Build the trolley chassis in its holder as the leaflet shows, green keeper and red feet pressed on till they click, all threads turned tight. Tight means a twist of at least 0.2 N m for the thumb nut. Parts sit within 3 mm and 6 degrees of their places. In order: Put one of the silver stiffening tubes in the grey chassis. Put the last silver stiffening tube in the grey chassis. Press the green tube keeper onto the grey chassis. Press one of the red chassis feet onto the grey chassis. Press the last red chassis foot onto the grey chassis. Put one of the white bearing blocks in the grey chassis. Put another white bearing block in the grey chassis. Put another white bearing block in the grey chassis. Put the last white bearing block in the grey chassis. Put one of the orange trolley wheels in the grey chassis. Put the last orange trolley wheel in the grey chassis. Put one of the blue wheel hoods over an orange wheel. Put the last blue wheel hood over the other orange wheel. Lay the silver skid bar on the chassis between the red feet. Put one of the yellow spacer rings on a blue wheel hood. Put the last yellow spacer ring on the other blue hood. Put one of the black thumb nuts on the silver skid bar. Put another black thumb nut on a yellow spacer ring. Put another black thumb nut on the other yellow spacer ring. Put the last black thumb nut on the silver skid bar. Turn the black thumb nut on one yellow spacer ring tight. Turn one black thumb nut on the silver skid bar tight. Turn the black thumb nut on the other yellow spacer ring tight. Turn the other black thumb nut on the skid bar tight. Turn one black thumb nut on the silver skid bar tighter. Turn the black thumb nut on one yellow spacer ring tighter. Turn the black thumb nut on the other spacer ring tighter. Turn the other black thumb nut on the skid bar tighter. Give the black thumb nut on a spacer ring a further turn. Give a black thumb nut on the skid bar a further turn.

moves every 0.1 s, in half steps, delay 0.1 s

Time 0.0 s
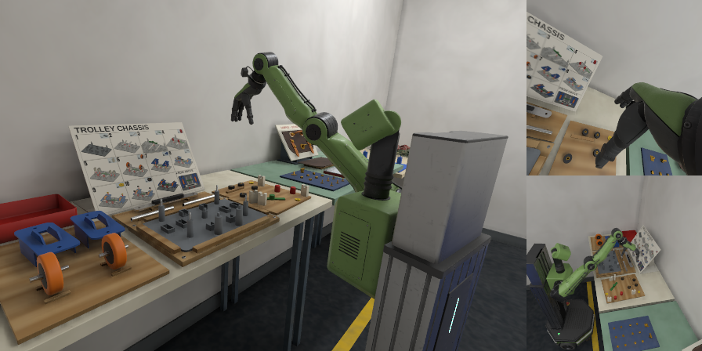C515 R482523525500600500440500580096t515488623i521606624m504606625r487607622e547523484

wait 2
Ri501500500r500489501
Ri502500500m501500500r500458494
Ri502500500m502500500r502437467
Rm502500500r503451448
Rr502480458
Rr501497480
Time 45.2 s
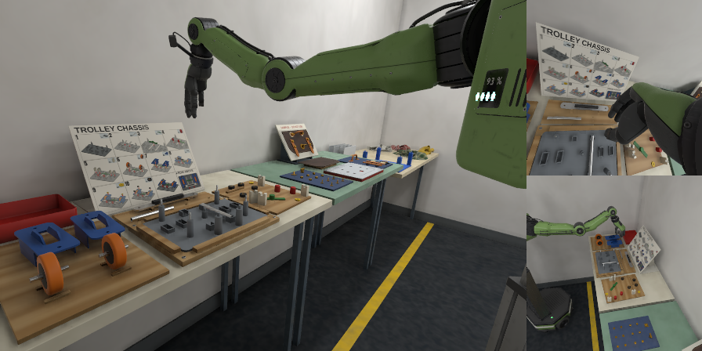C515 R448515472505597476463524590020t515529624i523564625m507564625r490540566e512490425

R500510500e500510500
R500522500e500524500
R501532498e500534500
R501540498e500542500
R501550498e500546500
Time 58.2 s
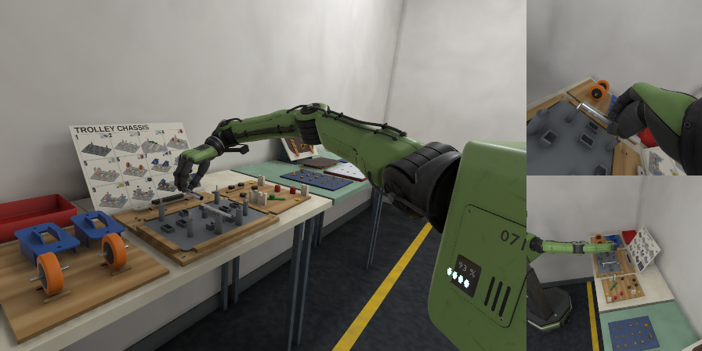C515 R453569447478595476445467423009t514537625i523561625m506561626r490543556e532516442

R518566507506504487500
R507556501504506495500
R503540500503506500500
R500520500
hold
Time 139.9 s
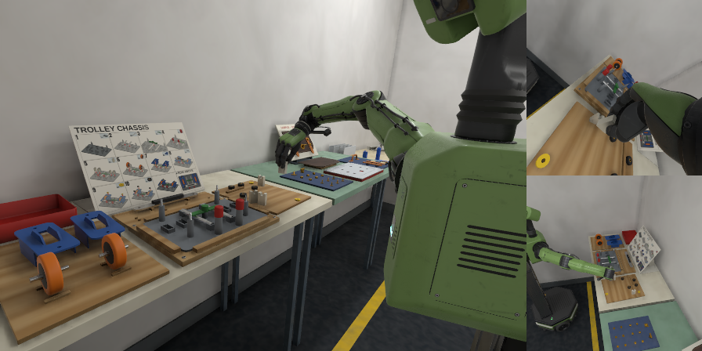C515 R521560509473596503437485424009t515534624i523558625m507558625r490542556e580506467

R498500498500500502500
hold
hold
B500500505
B500500519
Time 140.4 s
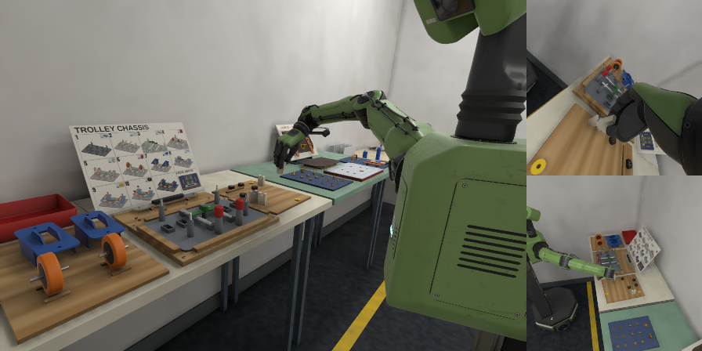C515 R519560508472596503438484423009t515534624i523558625m507558625r489543556e580506467

B500500534
R496500497 B500500538
B500500529
hold
R506500501
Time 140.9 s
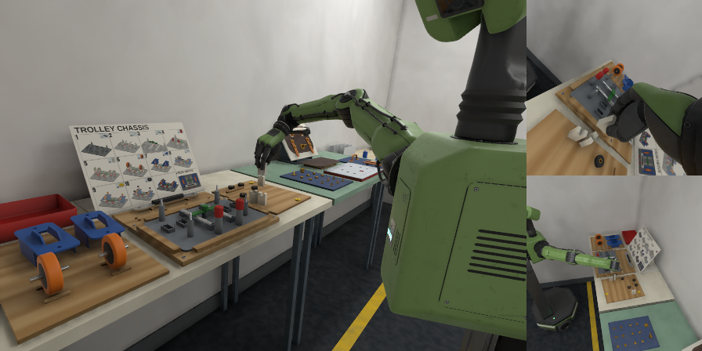C515 R502560501472596500446484418009t515534624i523558625m507558625r489543556e567506466

hold
hold
hold
R473496477
R448494454502498499500
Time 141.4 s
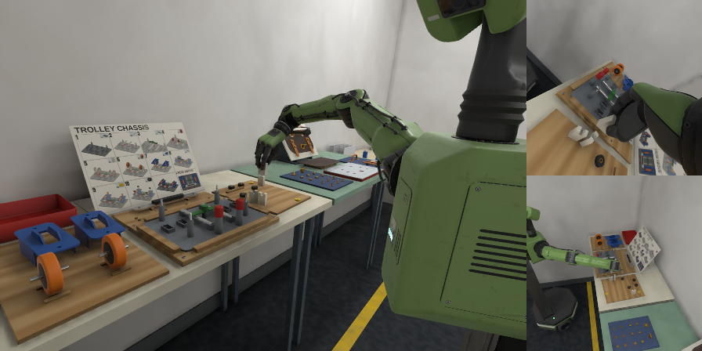C515 R502560500472596500445484418009t515534624i523558625m507558625r489543556e567505466

R431494437505498497500
R425500429507500496500
R429522428509502496500
R441548438511506499500
R465570460510508501500
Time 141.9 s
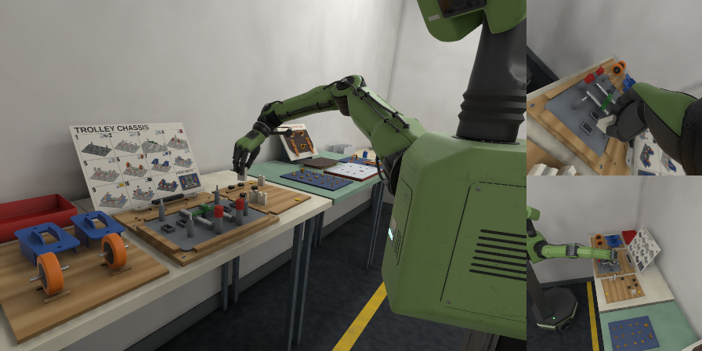C515 R483564482476597508444492418009t515534624i523558625m507558625r489543556e561496462

R486578482508510500500
R497568495506508501500
R500548498504506501500
R500524498
R500508498
